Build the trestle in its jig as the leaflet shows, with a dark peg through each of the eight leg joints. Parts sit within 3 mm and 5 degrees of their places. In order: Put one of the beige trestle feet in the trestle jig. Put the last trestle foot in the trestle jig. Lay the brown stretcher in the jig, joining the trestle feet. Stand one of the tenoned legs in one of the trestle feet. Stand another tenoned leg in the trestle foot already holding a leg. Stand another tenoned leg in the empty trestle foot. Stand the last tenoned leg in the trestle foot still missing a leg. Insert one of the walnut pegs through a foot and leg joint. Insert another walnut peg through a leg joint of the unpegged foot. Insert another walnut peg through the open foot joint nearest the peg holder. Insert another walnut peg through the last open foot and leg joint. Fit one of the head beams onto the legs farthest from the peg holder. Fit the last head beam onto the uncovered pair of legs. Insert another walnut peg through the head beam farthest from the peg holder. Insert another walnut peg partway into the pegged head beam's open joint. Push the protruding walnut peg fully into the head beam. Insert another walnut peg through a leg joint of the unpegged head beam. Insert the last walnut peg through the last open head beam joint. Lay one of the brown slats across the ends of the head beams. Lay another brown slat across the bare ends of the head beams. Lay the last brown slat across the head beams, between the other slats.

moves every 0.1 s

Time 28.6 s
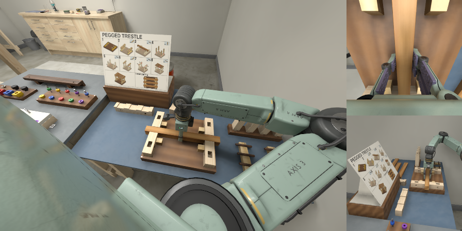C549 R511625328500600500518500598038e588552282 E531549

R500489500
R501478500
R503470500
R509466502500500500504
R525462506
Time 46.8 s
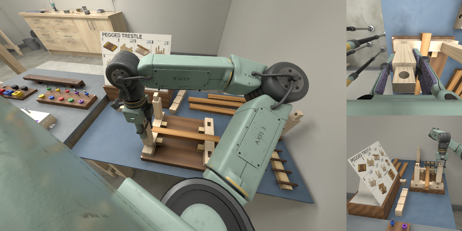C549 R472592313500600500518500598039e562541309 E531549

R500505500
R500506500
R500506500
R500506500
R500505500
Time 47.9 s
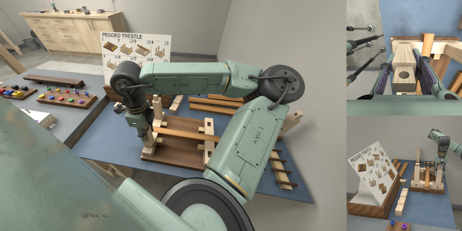C549 R472598313500600500518500598039e563543310 E531549

R500500500500500500515
R500498500
R500489500
R501479500
R501472500
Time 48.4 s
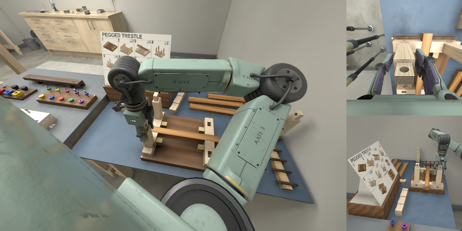C549 R473594313500600500518500598054e563541309 E531549

R500470500
R500470500
R500469500
R500470500
R504473501
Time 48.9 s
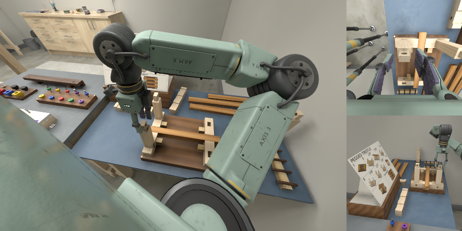C549 R473578313500600500518500598054e561535306 E531549

R519477503
R537483506500500500497
R554490509
R563496511e544517461
R567501511e544507446
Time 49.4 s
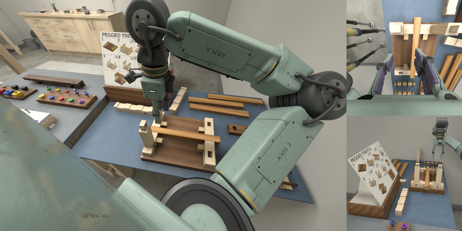C549 R493570316499600500518500598051e575540295 E531549

R570502511e539500436
R568504511e531503441
R568505512e524502443
R567506511e516497444
R569506511e512501452
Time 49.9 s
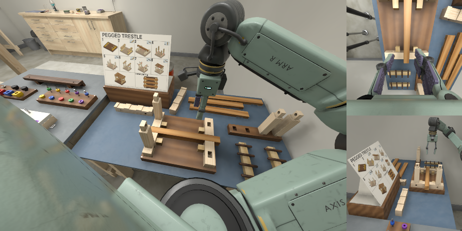C549 R528572322499600500518500598051e591541264 E531549

R568506511e508501458
R567507512e506503467
R569508512e504503472
R569508512e501499478
R568509512e501501486
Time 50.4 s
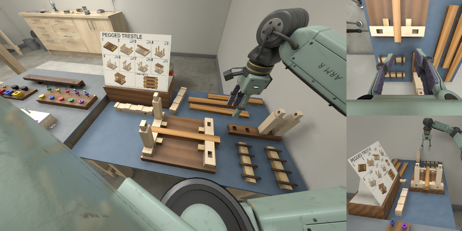C549 R563575328499600500518500598051e594542247 E531549

R569509512
R568509512e502506499
R568510512e499497501
R569509512e499497507
R566508512
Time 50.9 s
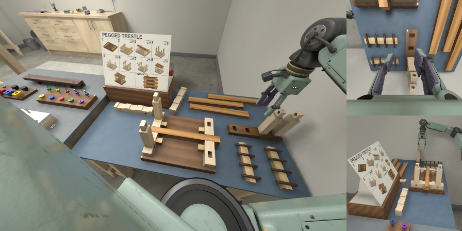C549 R599580333499600500518500598051e595544247 E531549

R559508511
R551508510
R536506508
R525504506
R512501504
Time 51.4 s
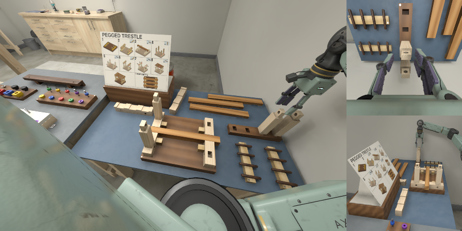C549 R622583337499600500518500598051e595547254 E531549

R504500502500501499500
hold
hold
R499512501
R500524501
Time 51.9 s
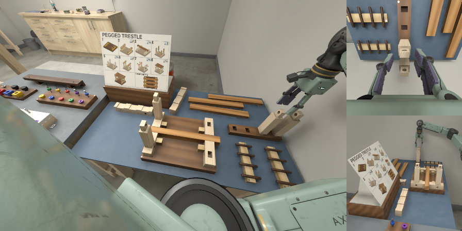C549 R623584337500600500519500598051e595547255 E531549

R500535500
R500538500
R499539500
R500536501
R500527500
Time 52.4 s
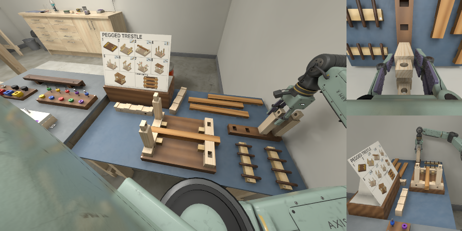C549 R623603338500600500519500598051e598556252 E531549

R500517500500500500477
R500507500
R500502500
hold
hold
